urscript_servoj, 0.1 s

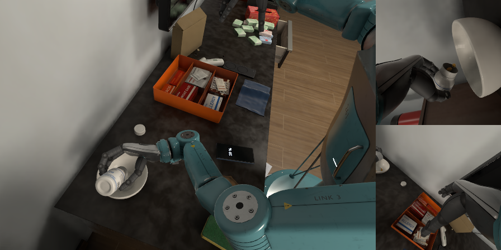R joints 102 46 -44 131 -112 115 -113, 530 -201 410, 0 0 -100, 100 0 0, 96, tips 15 -12 123, 21 106 124, 4 106 125. L joints 82 18 -97 69 -19 -92 50, 726 256 138, 31 90 -30, -93 23 -28, 46, tips 16 -13 124, 21 -73 125, 4 -74 125. Torso joints 50. Camera 524 443 679, 10 -62 -77, -95 -30 12
servoj([1.7771, 0.7993, -0.7620, 2.2927, -1.9514, 2.0046, -1.9730]) # right
rq_move(0) # right
set_thumb([0.015, -0.012, 0.123]) # right
set_index([0.021, 0.106, 0.124]) # right
set_middle([0.004, 0.106, 0.125]) # right
servoj([1.4321, 0.3108, -1.6921, 1.1985, -0.3365, -1.6095, 0.8647]) # left
rq_move(133) # left
set_thumb([0.016, -0.013, 0.124]) # left
set_index([0.021, -0.073, 0.125]) # left
set_middle([0.004, -0.074, 0.125]) # left
set_torso([0.050])

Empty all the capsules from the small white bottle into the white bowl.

servoj([1.4403, 0.2310, -1.7384, 1.0919, -0.3505, -1.5965, 0.7563]) # left
rq_move(173) # left
set_thumb([0.016, -0.027, 0.122]) # left
set_index([0.021, -0.064, 0.123]) # left
set_middle([0.004, -0.069, 0.124]) # left
